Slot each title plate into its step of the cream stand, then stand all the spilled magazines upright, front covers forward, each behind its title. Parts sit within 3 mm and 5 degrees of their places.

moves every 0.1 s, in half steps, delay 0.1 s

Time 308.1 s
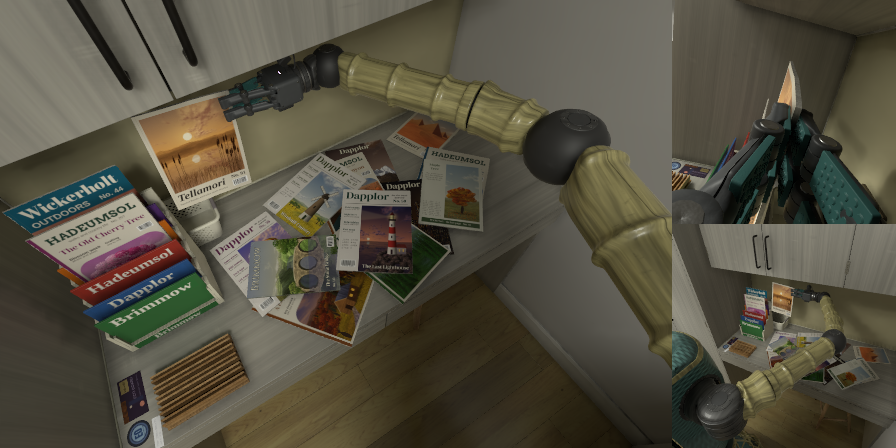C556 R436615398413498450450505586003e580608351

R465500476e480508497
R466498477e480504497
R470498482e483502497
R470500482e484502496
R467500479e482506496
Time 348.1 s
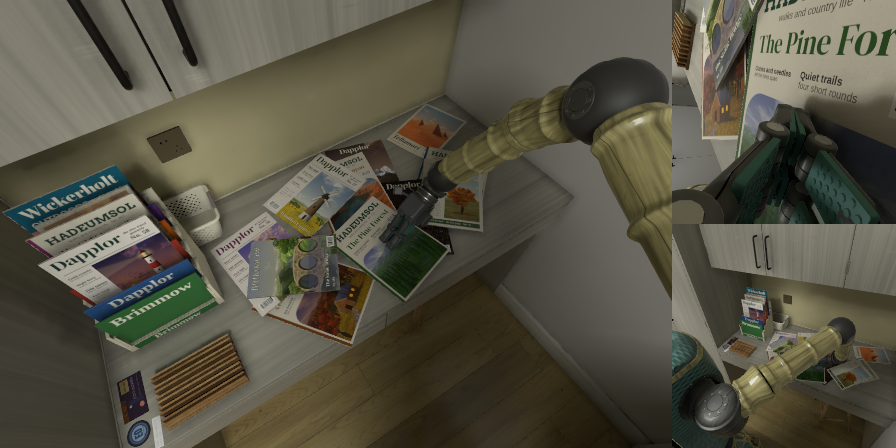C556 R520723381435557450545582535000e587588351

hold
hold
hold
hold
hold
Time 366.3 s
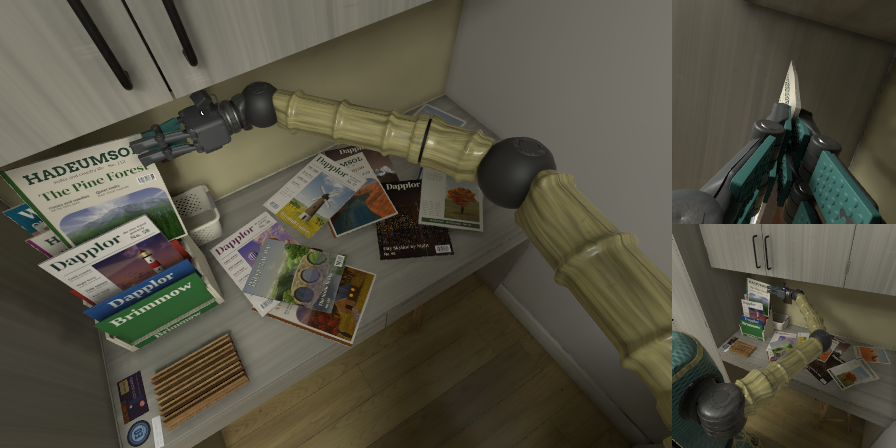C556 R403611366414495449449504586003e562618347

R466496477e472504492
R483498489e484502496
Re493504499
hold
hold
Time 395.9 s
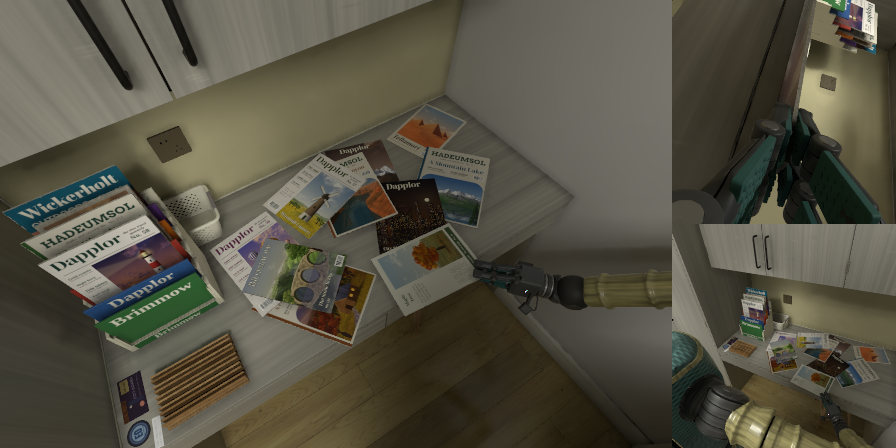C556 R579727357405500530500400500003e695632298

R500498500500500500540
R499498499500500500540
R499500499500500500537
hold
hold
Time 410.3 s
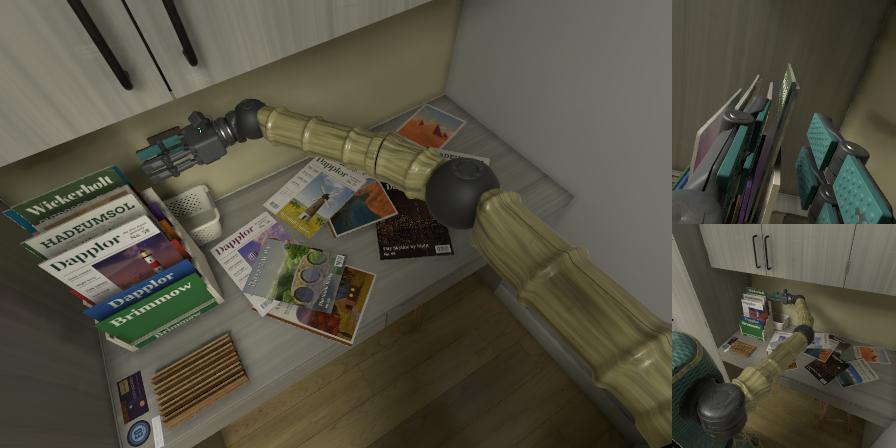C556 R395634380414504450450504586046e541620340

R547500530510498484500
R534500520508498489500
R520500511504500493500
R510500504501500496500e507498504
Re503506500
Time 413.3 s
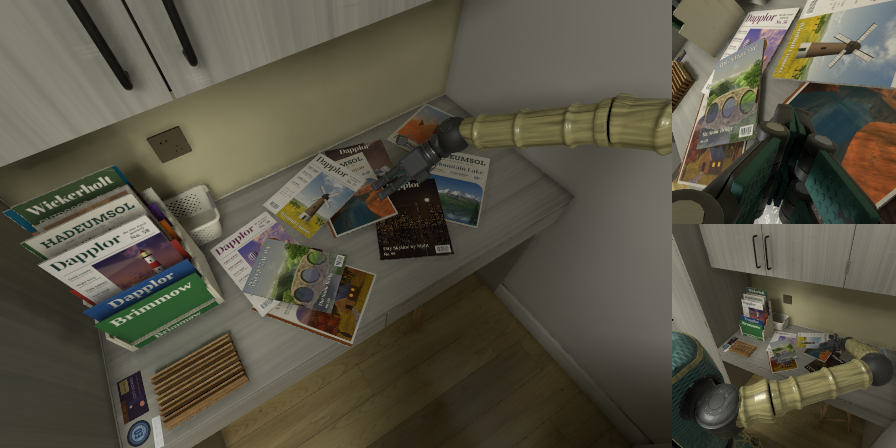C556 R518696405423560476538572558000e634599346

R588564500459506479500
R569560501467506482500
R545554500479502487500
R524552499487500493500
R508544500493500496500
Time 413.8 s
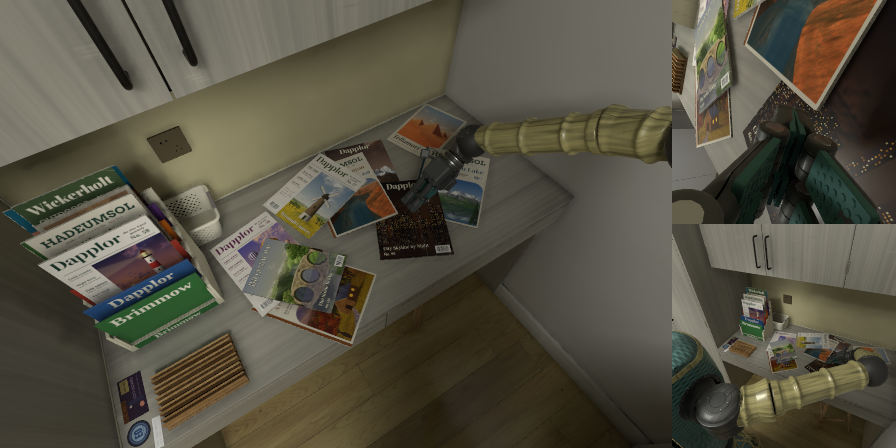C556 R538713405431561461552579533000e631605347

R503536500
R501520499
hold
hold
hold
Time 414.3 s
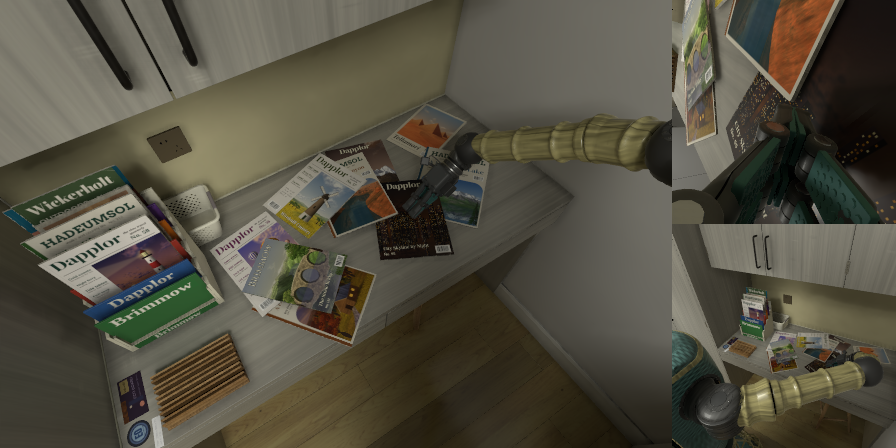C556 R539720405432561460553579531000e627610347

hold
R497500500
hold
hold
R499498499
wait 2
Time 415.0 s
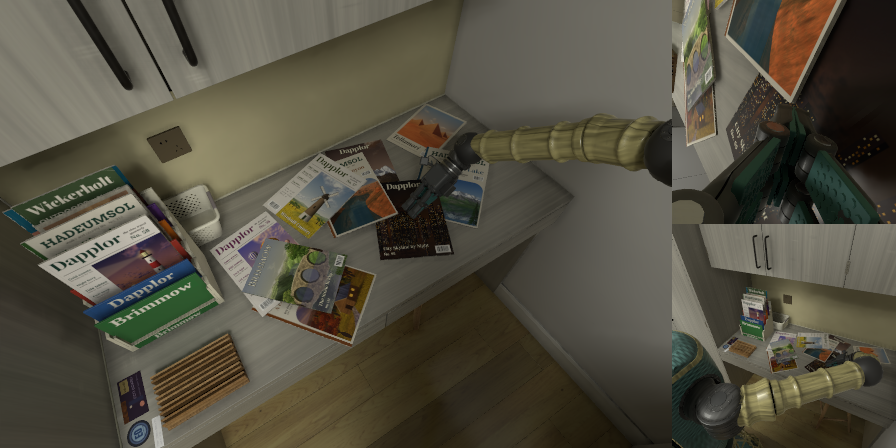C556 R539720405432562460553579531000e627610348

R499500499
R499506499
R499510499
R499510499
R500510500
R500510500e501514499
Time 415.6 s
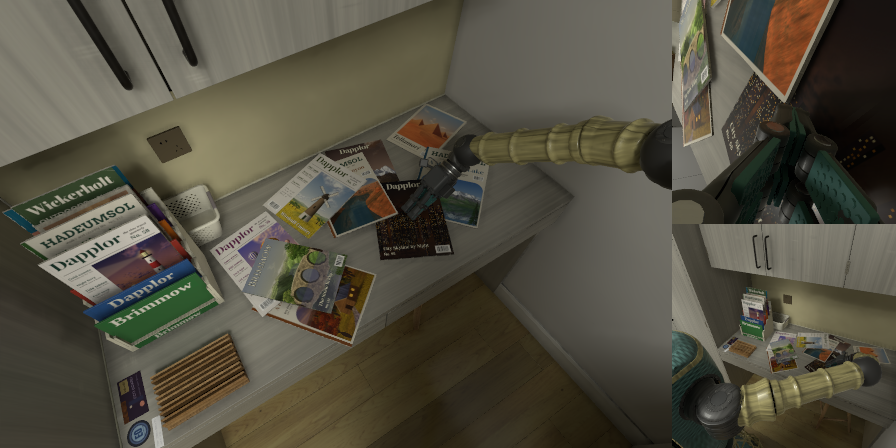C556 R538722405432561460553579531000e626611348

R499510499
R499510499
R499498499
hold
hold
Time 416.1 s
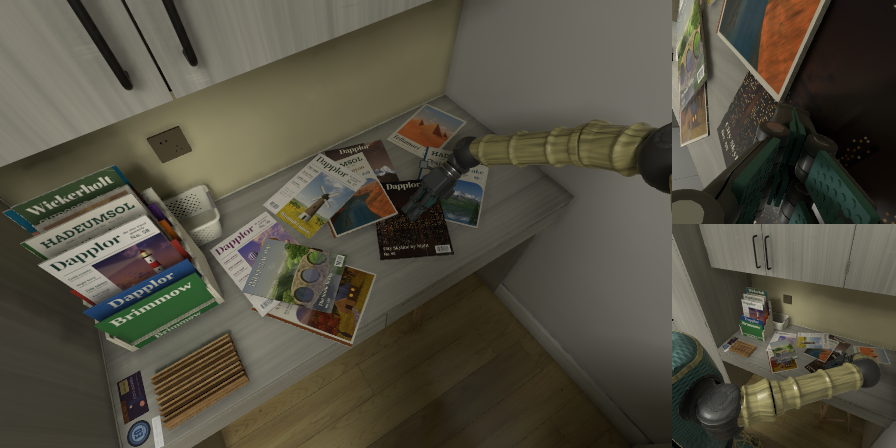C556 R538723405432561460553579531000e626613347

hold
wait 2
R500500500
R500504500
R499510499
R499512499
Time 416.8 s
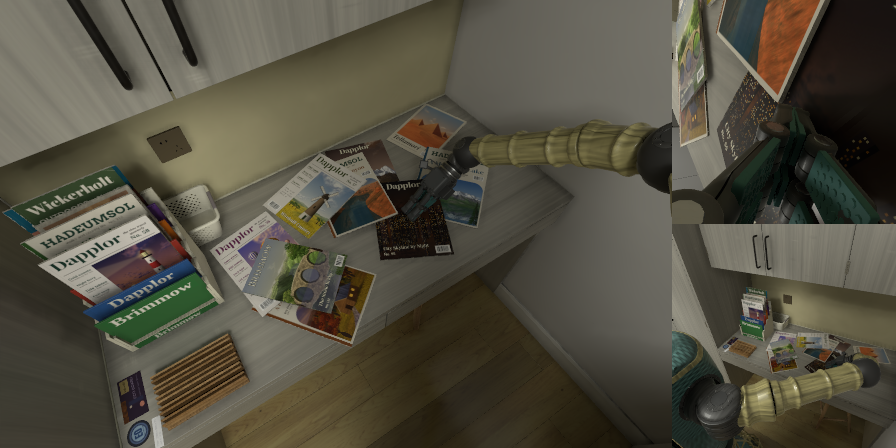C556 R538723405432561460553579531000e626613348

R500510497
R501508482
R506508463
R509508449499502499500
R510506445
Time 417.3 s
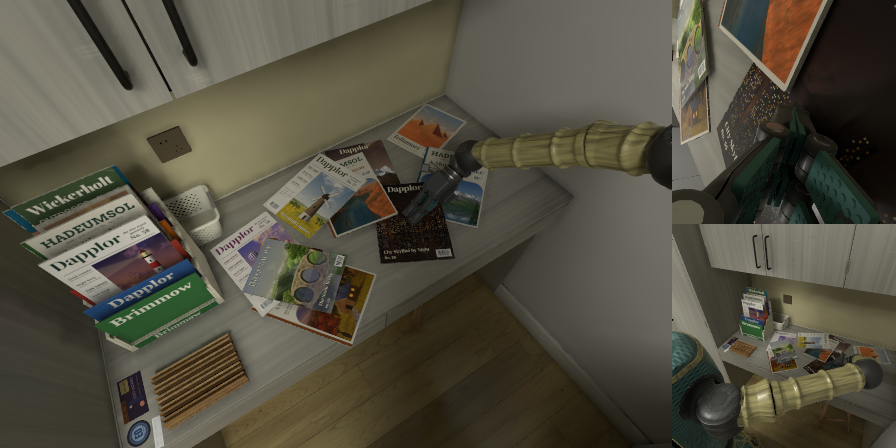C556 R539724401432561461553579531000e628612347

R509506443
R509506446499500499500
R509506446
R509506446499500499500
R509506446
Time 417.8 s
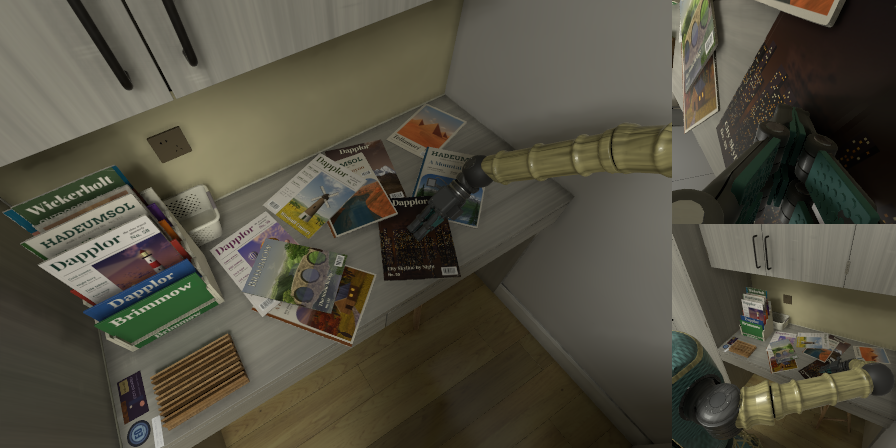C556 R541724387431561462553579530000e638606344

R509506446500502500500
R510506445
R510506445499500499500
R507506453
R506506460499500499500
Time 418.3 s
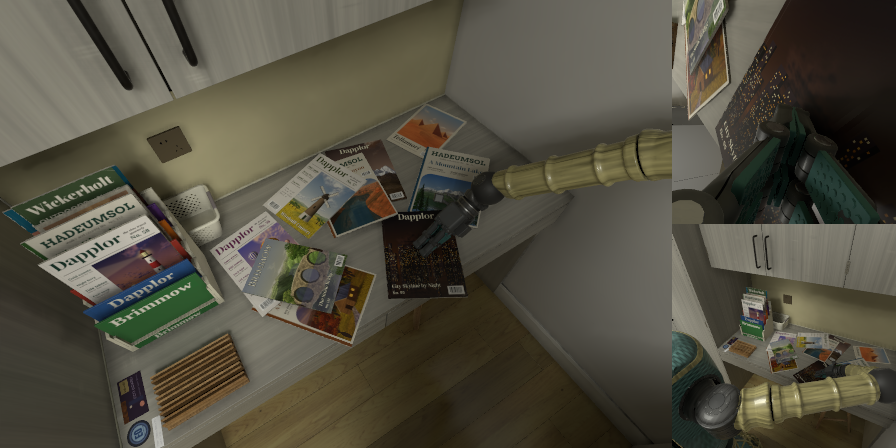C556 R544724374430562463554579530000e647603341

R503506475
hold
R500504497
hold
hold
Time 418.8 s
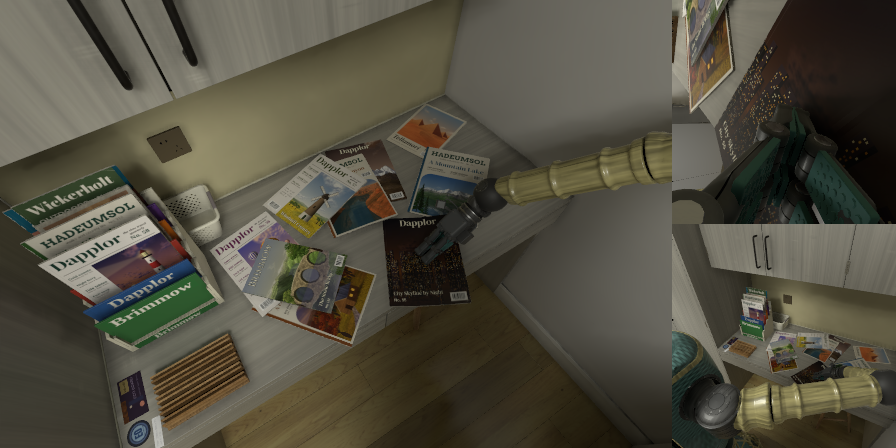C556 R544724370431562463554579529000e649602340

R503486497500500500500
R504464496500502500540
R518456482499510507540e559490469
R541466462497522517540e605514441
R564482448496532524535e623522422
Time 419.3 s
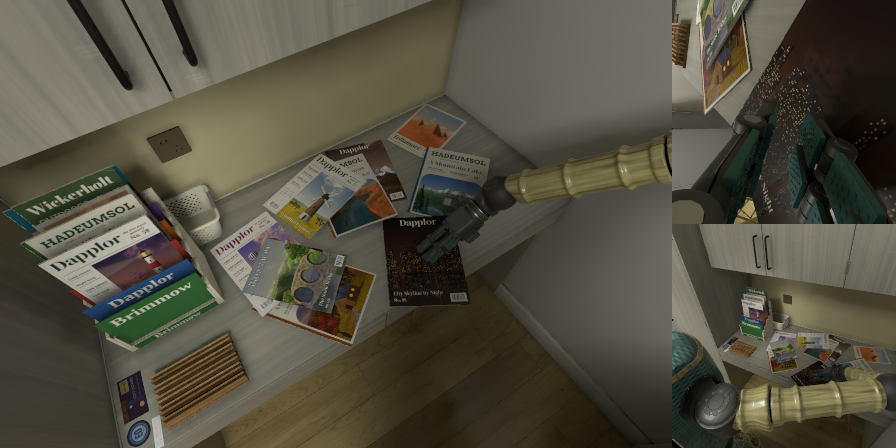C556 R547718367426559466553581526035e655599336

R572492442496538527500e620524414
R574500435496540530500
R572502434496542530500e612536397
R575498434496542530500
R574500435496540530500
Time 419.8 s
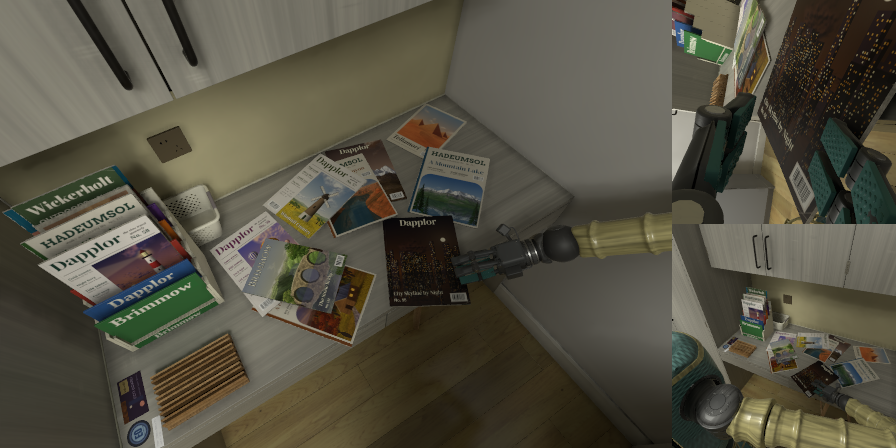C556 R566716351407536496536593506056e687606312

R564518445496532533500e537526449
R548540460499522538500e479522524
R520556483501514535500e436536572
R492556500504506530500e422546583
R466536503503500520500
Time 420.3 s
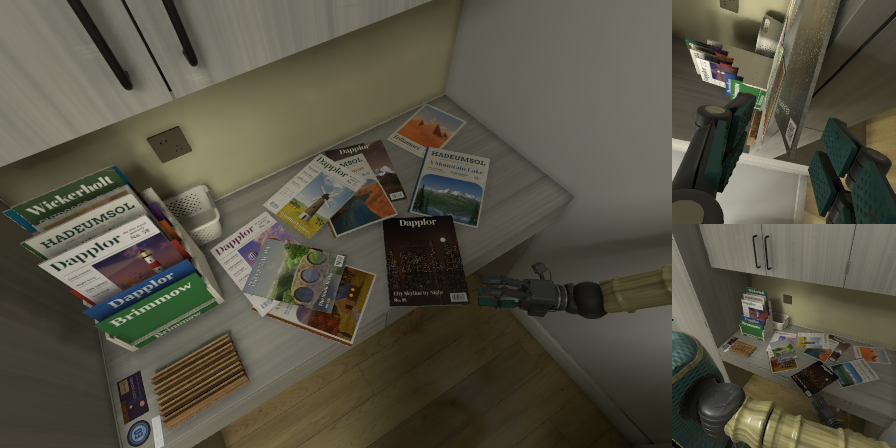C556 R579724341402506518506600499056e692614306

R448514507
R446502508
R456500504500500500460
R475500503500500500460
R490500501500500500460
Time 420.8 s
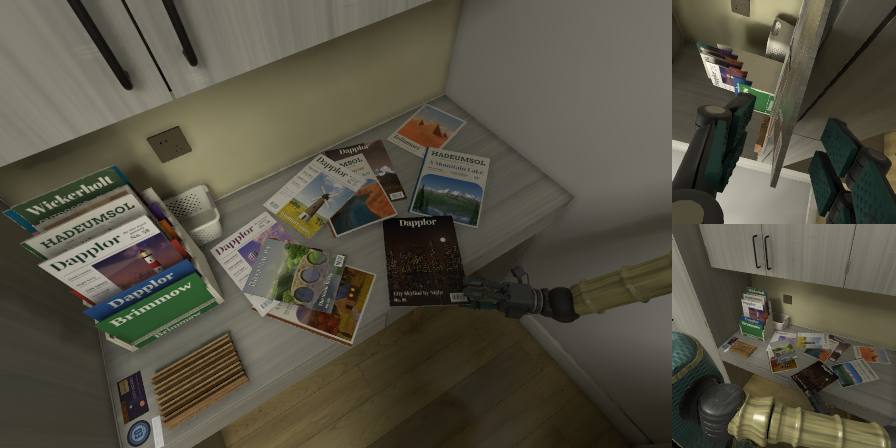C556 R568728343402500518500600500053e679622318

R497500500500500500460
R499498499501500499480
hold
R499498499500500500500
hold
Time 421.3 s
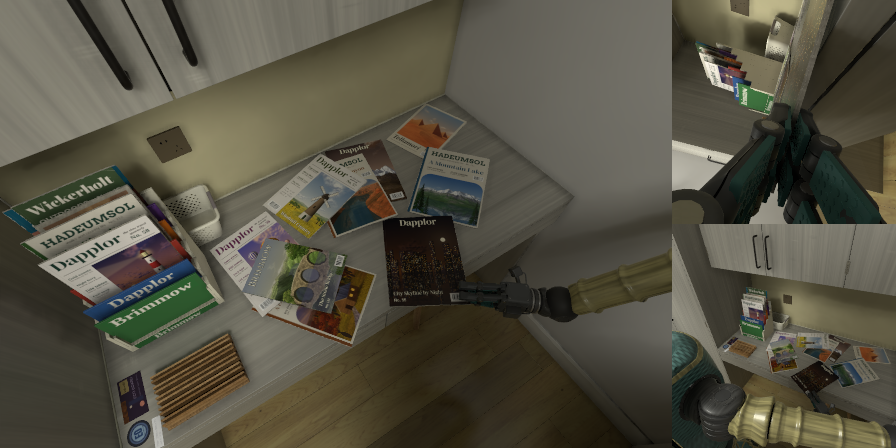C556 R567728343402500518500600500003e679622318

hold
R500478500504500504500
R499456499508500508500
R493438496511502511500
R484434490514508514500
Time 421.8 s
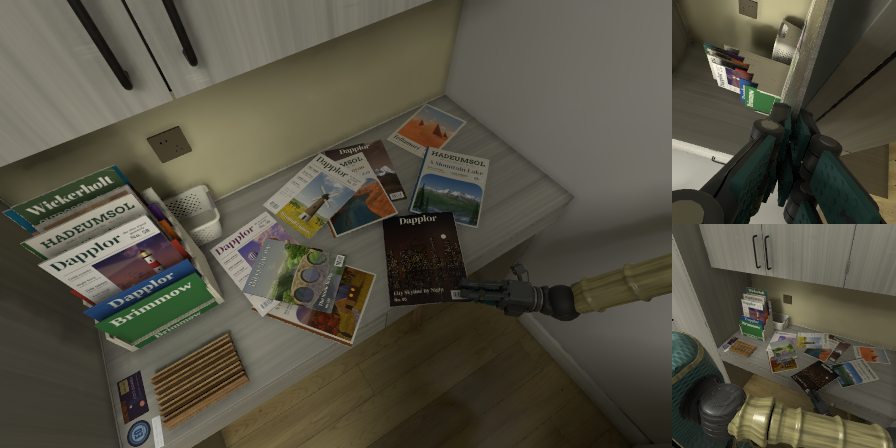C556 R567722343402497518498600502003e681620317

R465452479514522511500
R445476467510534507500
R434494459503540503500
R428500456501542501500
R425500459501542501500
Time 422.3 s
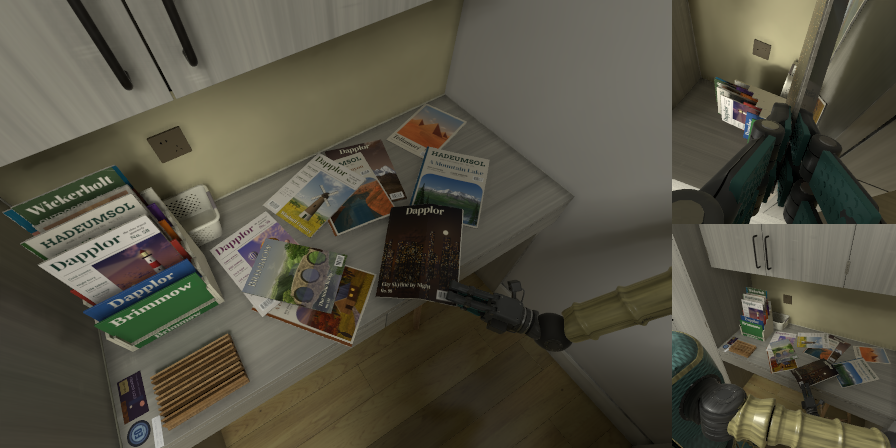C556 R554714335411490545495599510003e682624315

R424502463500542500500
R422504467499544501500
R422506473499544501500
R424508477500542500500
R428508479500538500500
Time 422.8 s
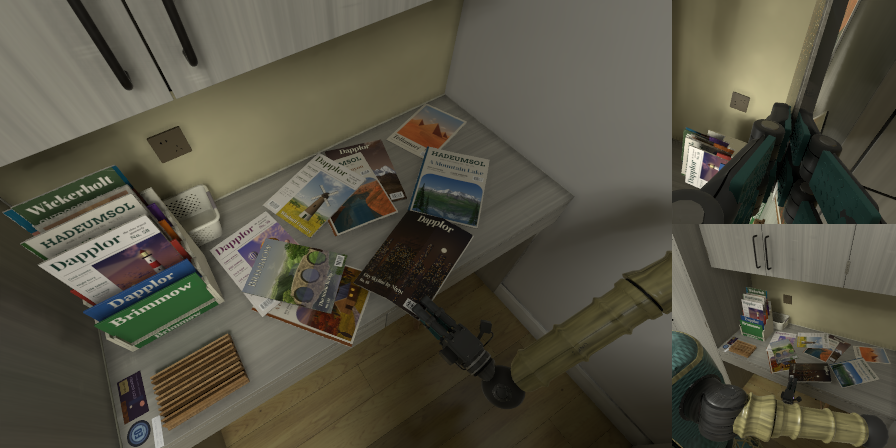C556 R534715327439492579499600510003e660646325

R439516482496532501500
R455526489494524500500
R473536493494514500500
R486542494492506500500
R494540497492502500500
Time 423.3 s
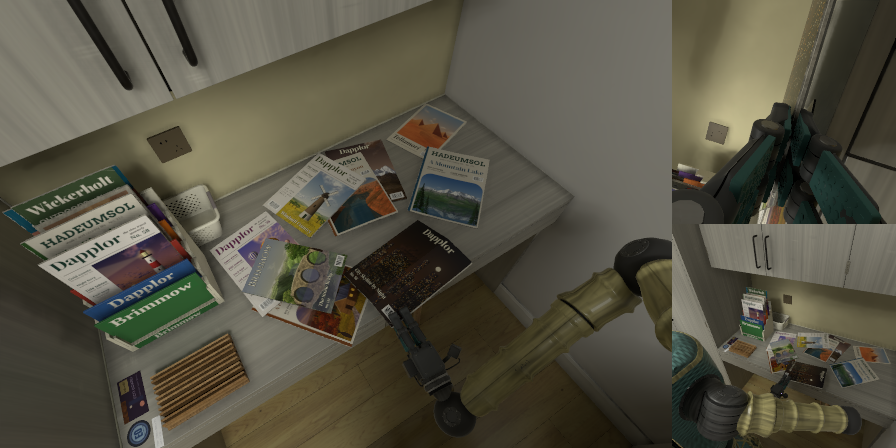C556 R523721324460496591500600504003e637666326

R499534499493500499500
R500518500496500499500
hold
hold
hold
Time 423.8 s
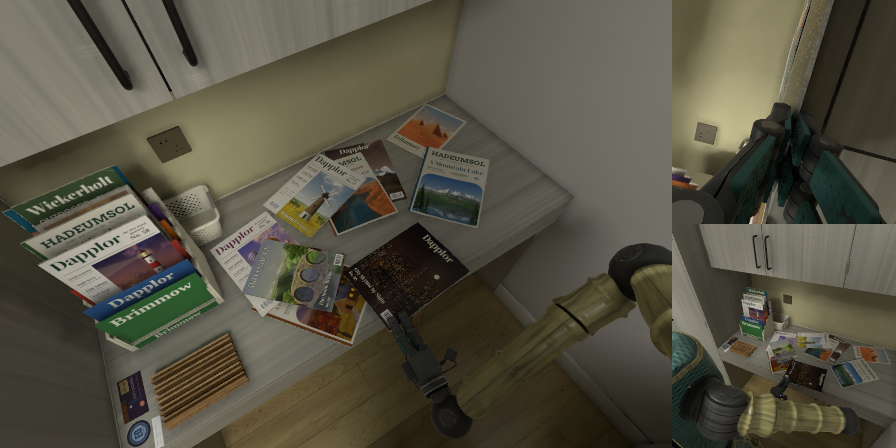C556 R522727324460500592499600500003e636669325

hold
R500500500
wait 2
R500500500501500499540
R500500500501500499540
R500500500500500497540
R500500500499500499537
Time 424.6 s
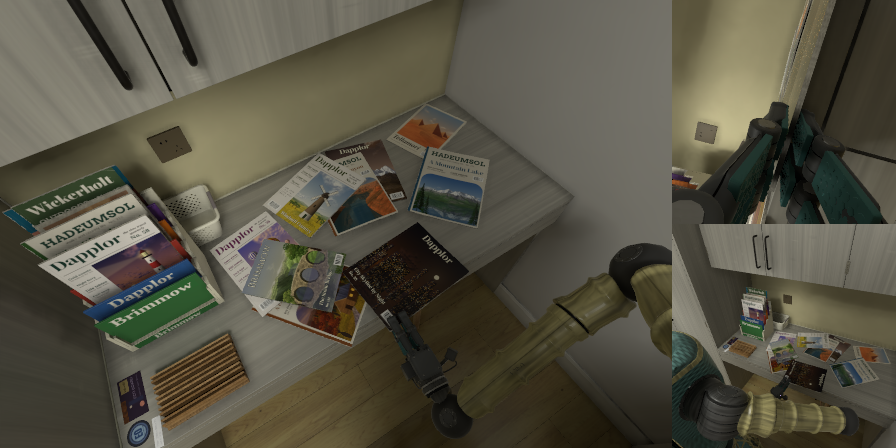C556 R522727324460500591499600500015e636669325

R500500500500500500500
hold
R501500501
R516498510500498500500
R534498523500494500500
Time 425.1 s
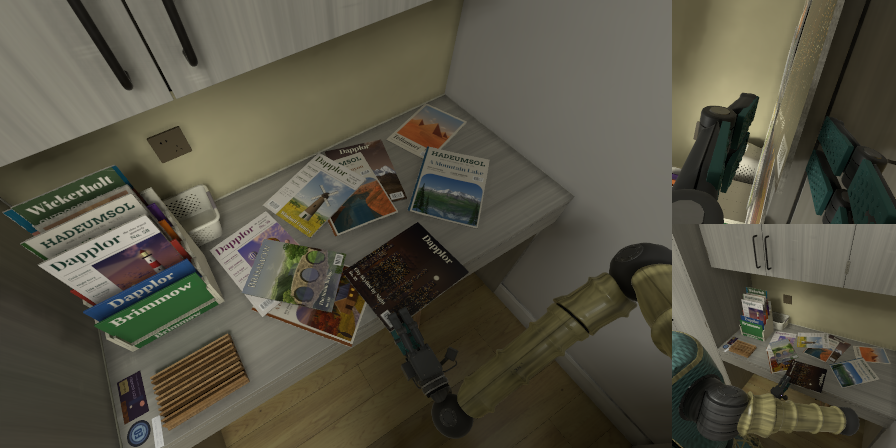C556 R523727324459500591500600500052e636669325

R551500534500490500500
R561500541500488500500
R566500544500488500500
R568500545500486500500
R568500545500486500500
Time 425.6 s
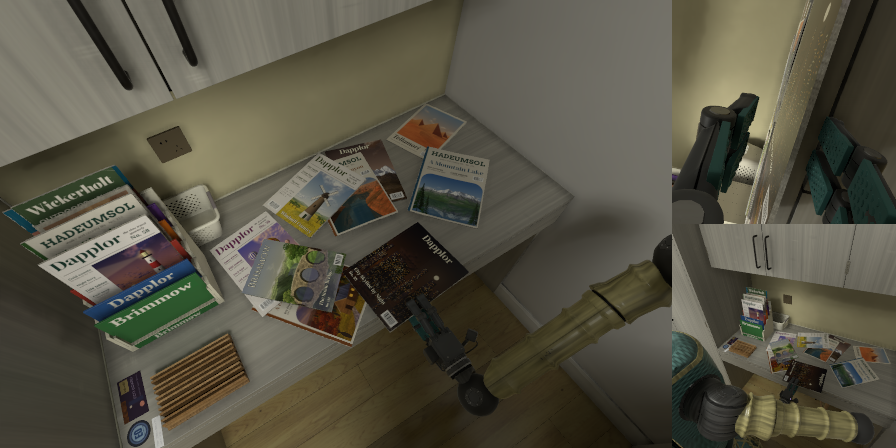C556 R536727333452500588500600500052e652657325

R566500547500488500500
R566500547500488497500
R568500545500488497500e564450473
R565500542500488500500
R558500538500488500500
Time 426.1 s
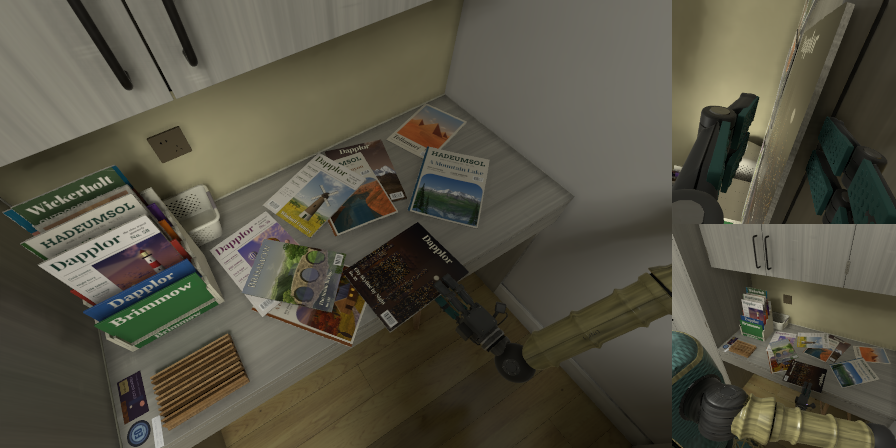C556 R555727346441500581500600500052e670641320

R544500530500492500500
R528500520500494500500
R513498510
R503498503
hold
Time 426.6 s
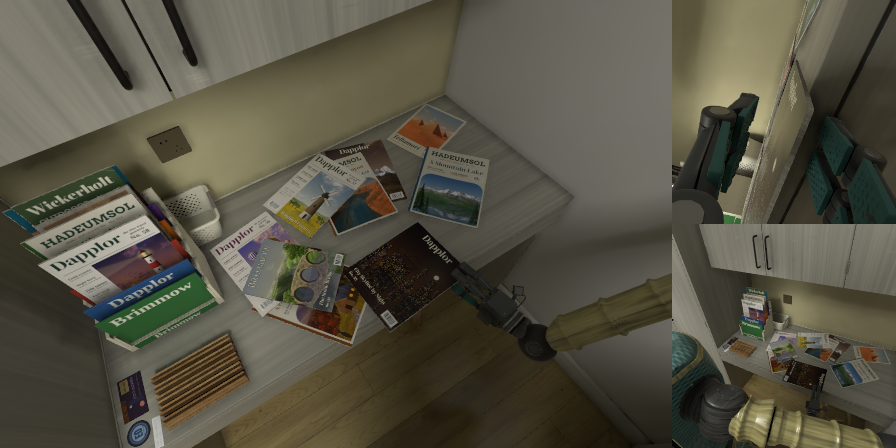C556 R566727353435500576500600500052e678634315

R499500499500502500460
R499500499500500500460
R499498499500500500460
R500498500500500500462
hold
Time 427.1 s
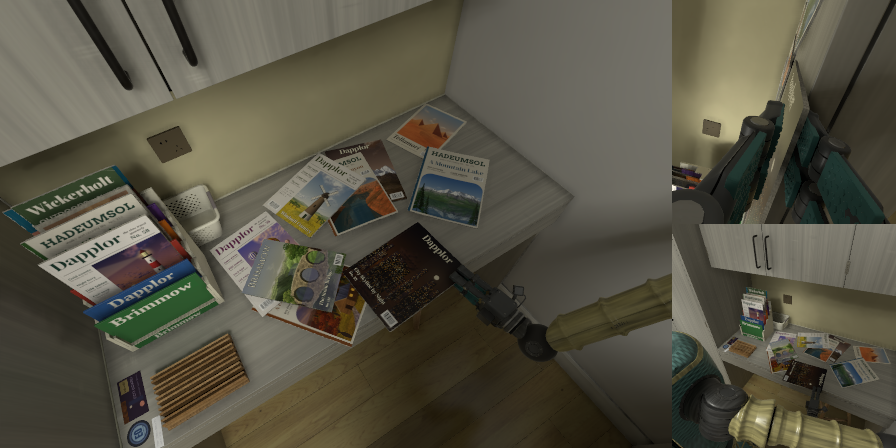C556 R566727353436500577500600500005e678634315

hold
hold
hold
R496484513506496494500
R493466527511490489500
R491448542516482484500
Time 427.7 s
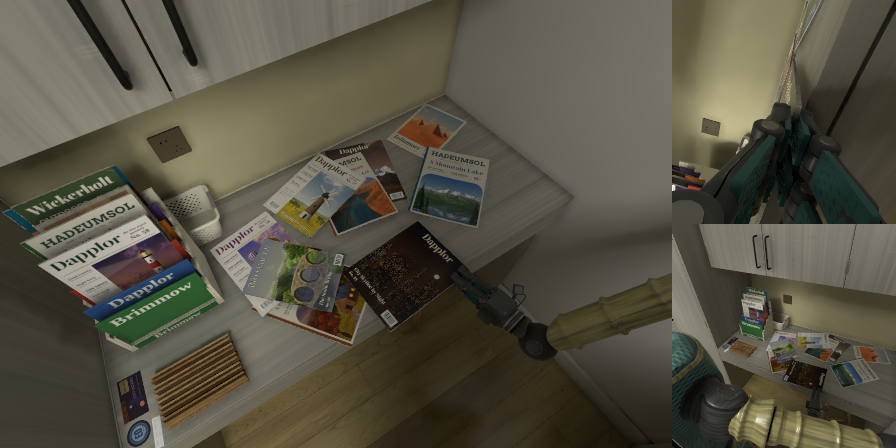C556 R565726354435500576502600501003e679633315

R490436552520478480500
R487426561525476477500
R484420564527474476500
R477420559528474477500
R470422549531474480500
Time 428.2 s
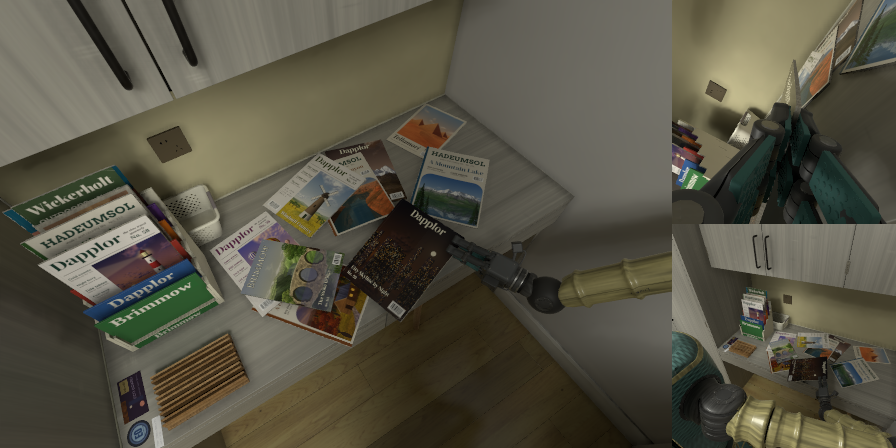C556 R562709369420503559520595523003e687619311

R465426544533474482500
R465428541531474483500
R463430531533472484500
R460432523535472487500e490480513
R458436514535472490500
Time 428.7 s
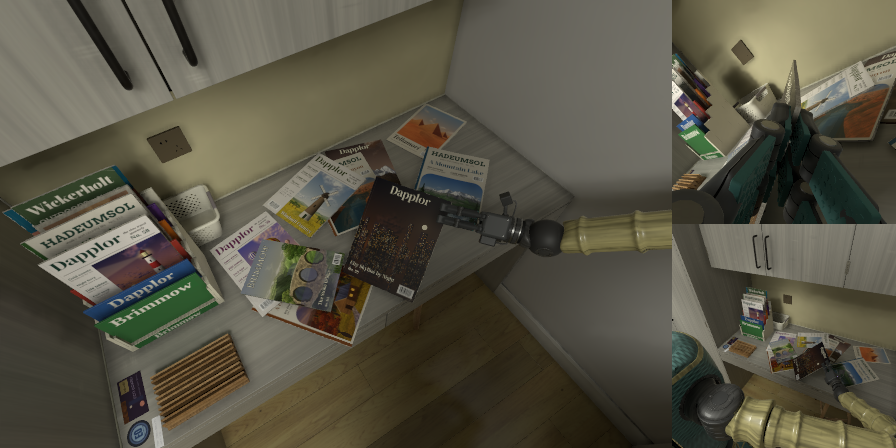C556 R553689381407506537527578556003e687610312

R458436508534472492500
R456430510535472493500
R453422513537472494500
R452414520534474497500
R452408525531478500500
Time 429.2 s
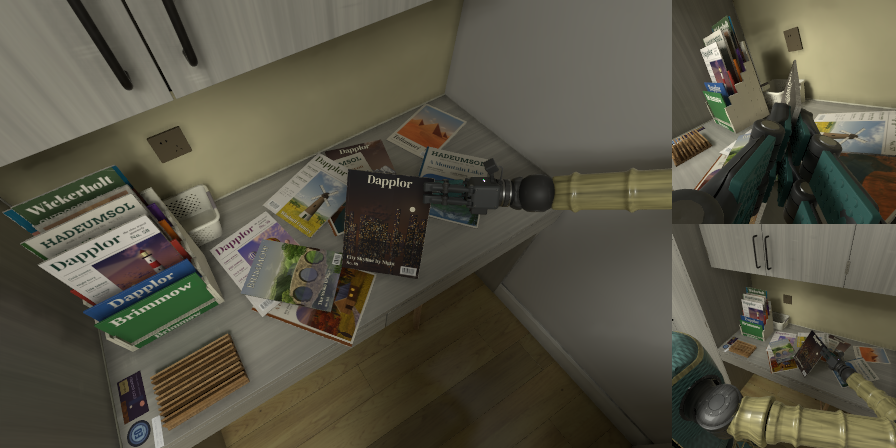C556 R541671384401508512514551585003e681602318

R449406528528480500500
R443410528525484500500e456468533
R432416528523490503500e458478531
R422424530518496504500
R412434531513504504500
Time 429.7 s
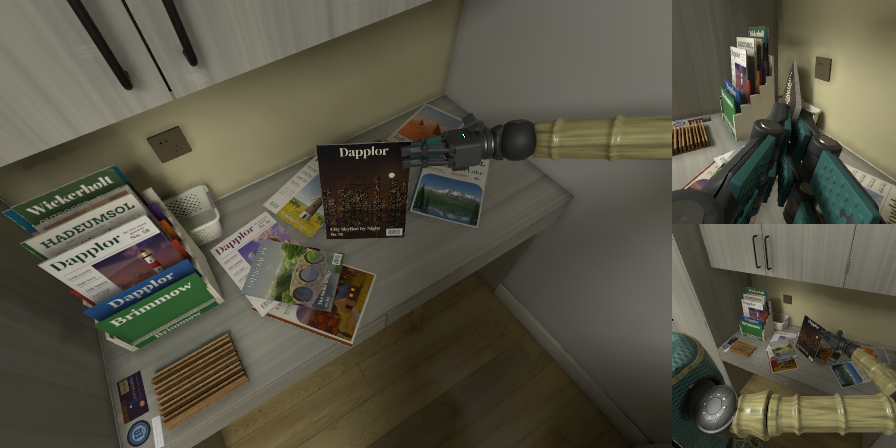C556 R526647392400508497499527596003e670592327

R404440531508510506500
R400444524507508507500
R397448516507502507500
R394454504507492507500
R391458493506482508500
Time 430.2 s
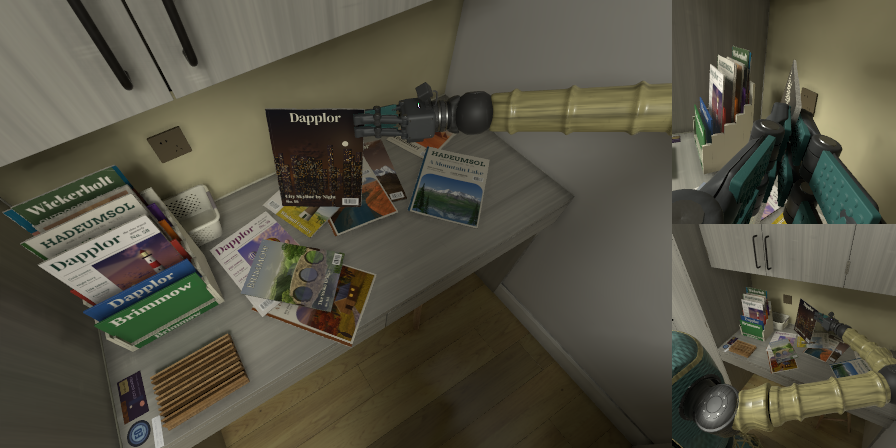C556 R500631399400505500501517598003e653588337

R391460482507474507500
R391462473508470506500
R394464467508464506500e383492532
R400470462507460507500
R412476463507464507500
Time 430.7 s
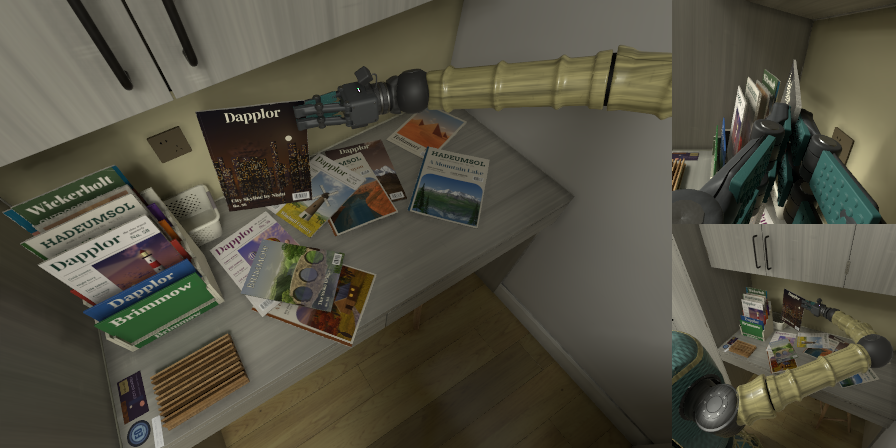C556 R471620394403500474474510596003e623583347

R428480467506470506500
R451486476504478504500
R467490484503486503500
R484494493500492503500
hold
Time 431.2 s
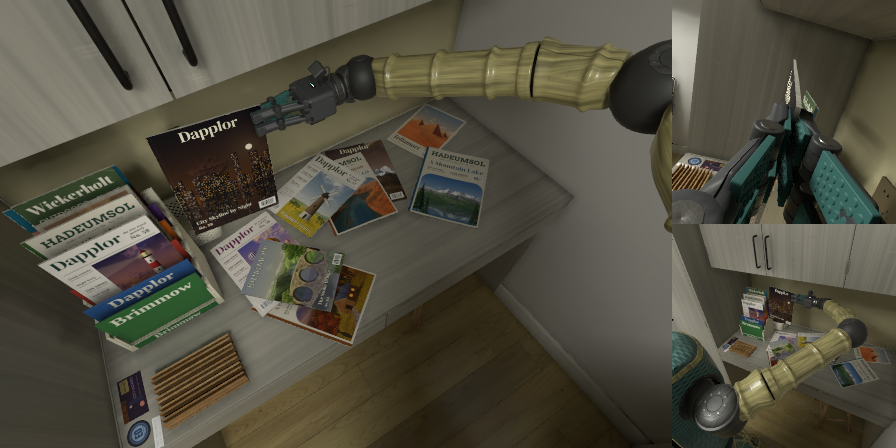C556 R453616387413499450450504587003e599583351

hold
hold
hold
hold
hold
R500498497
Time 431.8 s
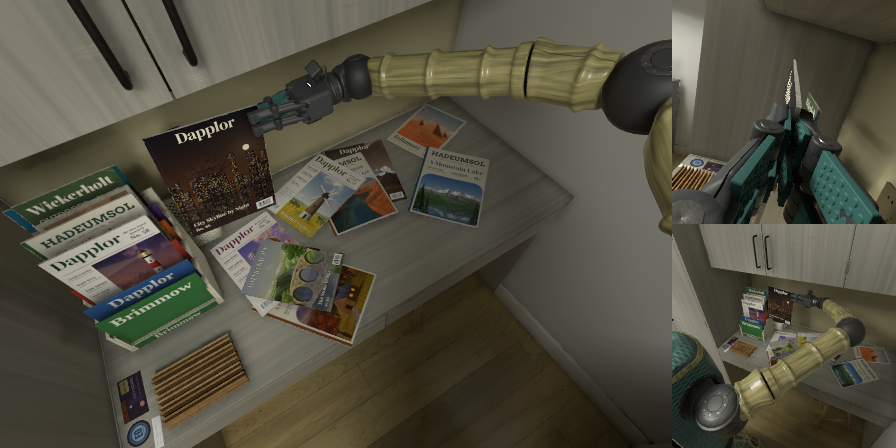C556 R453615387414499449449504586003e598583351

hold
hold
R499498499
R494498497
R482500490499498501500
R467500482
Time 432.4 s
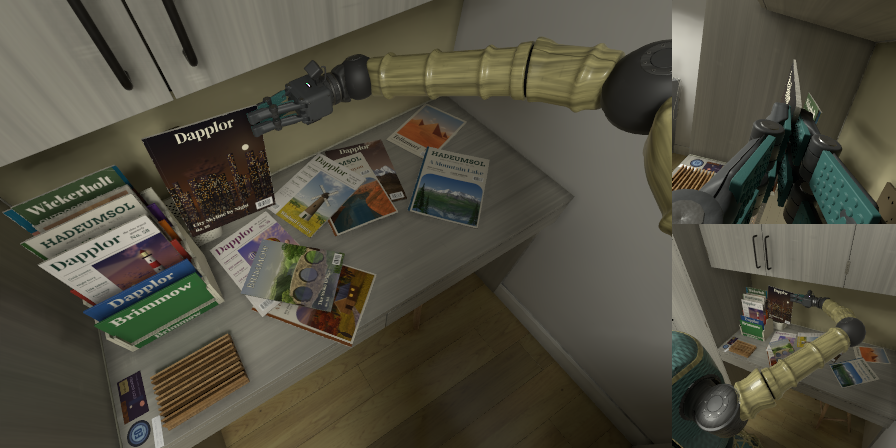C556 R452615387414499449449504586003e597583351

R459500476500498500500
R458498475
R459498473
R459498473
R451500470497500503500
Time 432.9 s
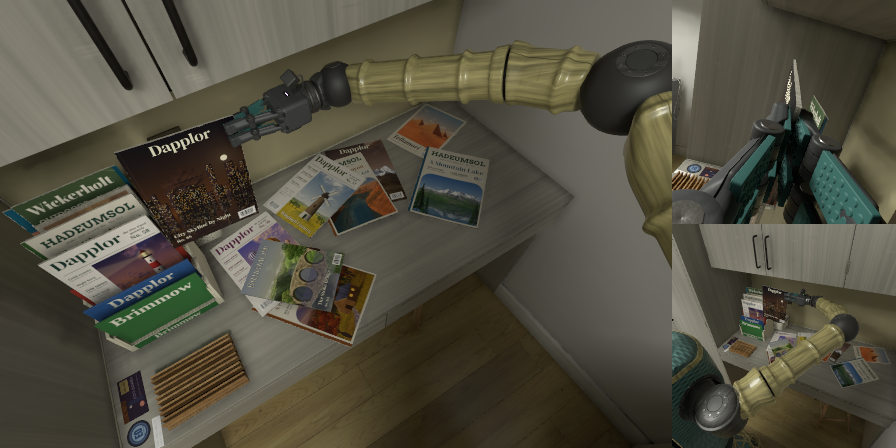C556 R441616380415500448448504585003e590583351

R443500466
R439502462497500503500
R436502459e459516499
R434502459499500504500e455518497
R429498458e448514496
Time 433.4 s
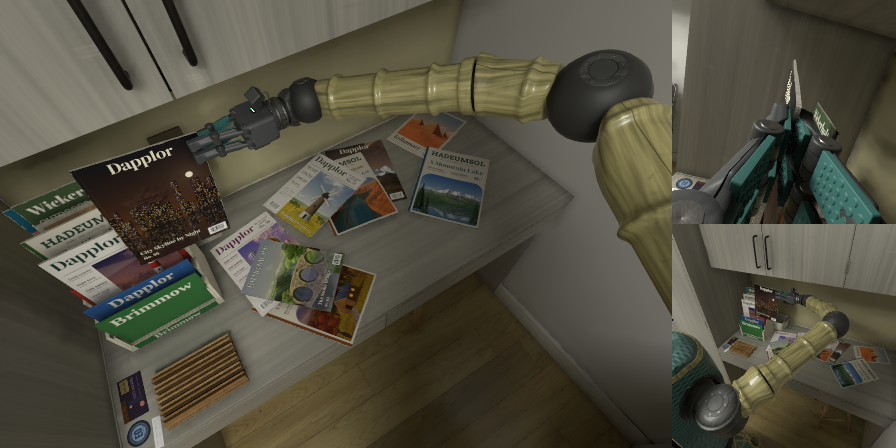C556 R425617370415498447447504585003e579585350

R424498455497502503500e446516494
R424500452497502503500
R429498455
R438496460497500503500
R451498470
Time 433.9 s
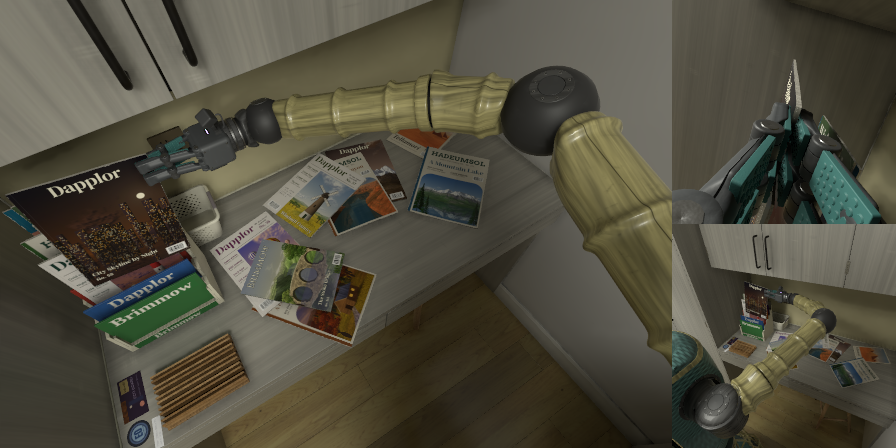C556 R405616359415496448447504585003e564588348

R465498479
R482498487
hold
hold
hold
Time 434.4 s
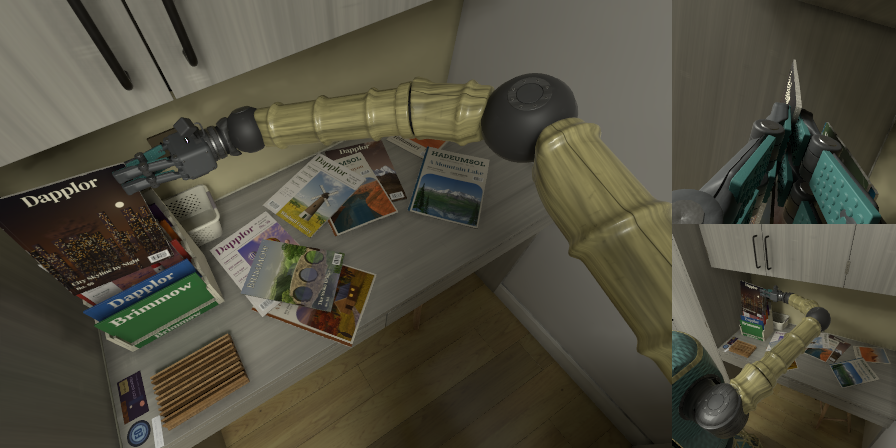C556 R398616355415495448448504585003e557589346

hold
R494512506500500503500
R493526513
R494542508
R499548501
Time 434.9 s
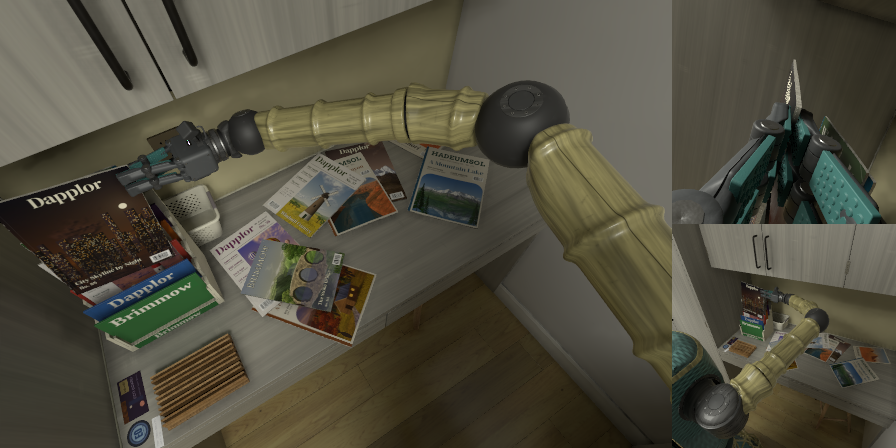C556 R398621356415495448447504585003e556591346

R500552497
R503550497
R504540499
R507530501
R508520503
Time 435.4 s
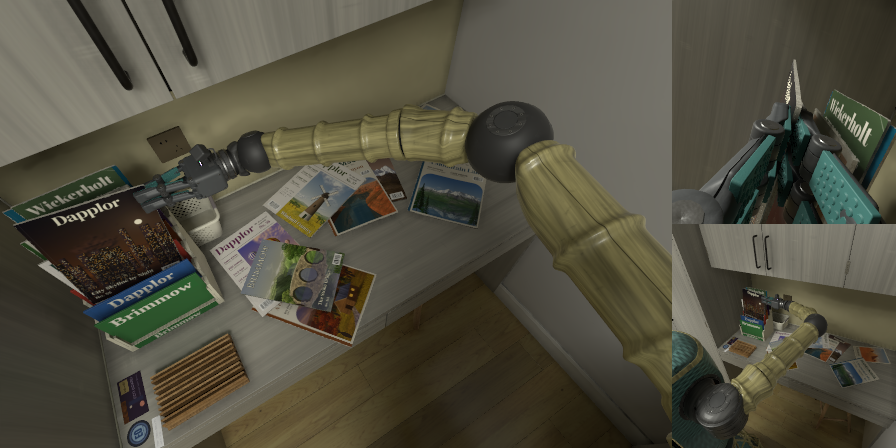C556 R398634356415495448448504585003e554599346

R510516504
R506526503
R501538501500500500500
R494544494501500499500
R492542492503500497500
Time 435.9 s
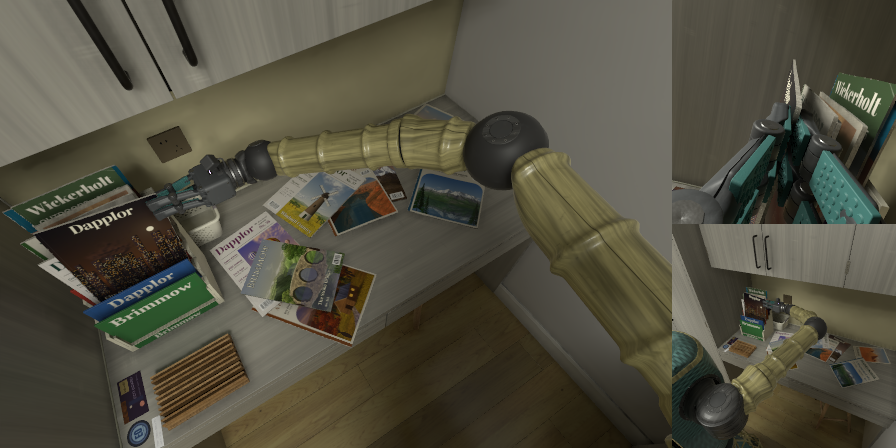C556 R399642357415495448447504585003e554603346

R489538489503500497500
R489530492503500497500
R494518494
hold
hold
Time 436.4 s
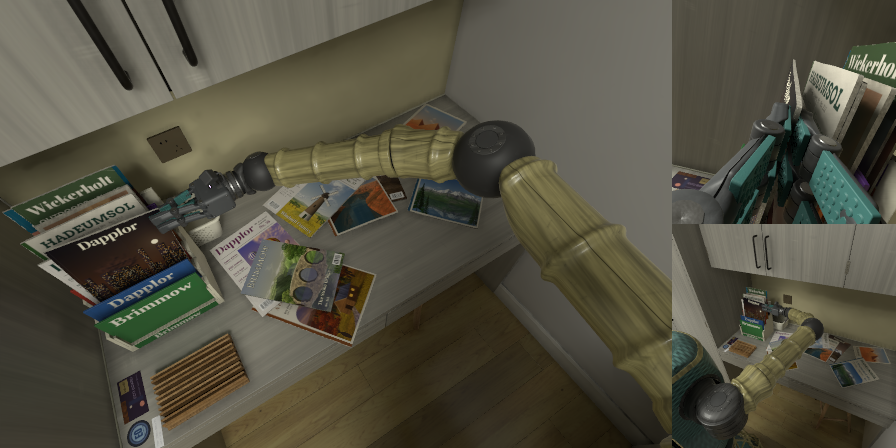C556 R397650355415500447447504585003e551606345

hold
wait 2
R500500500
R500506500
R499510499
R499510499
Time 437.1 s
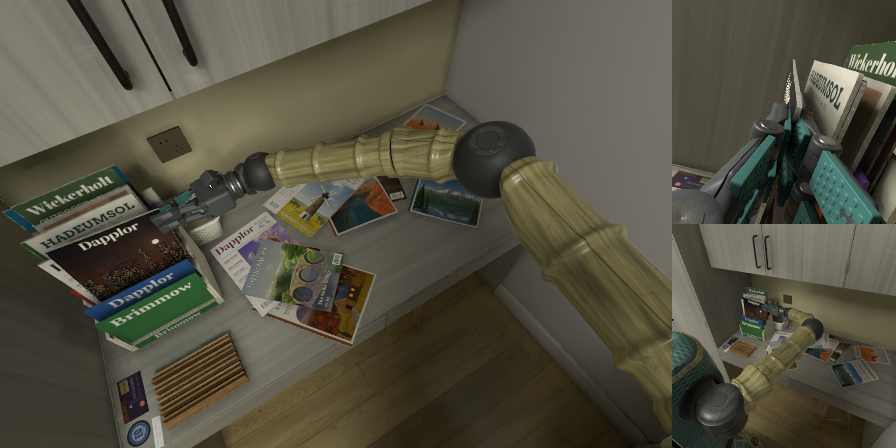C556 R397651355415499447447504585003e551607345

R500508500
R500510500
R500510500
R500510500
R500500500
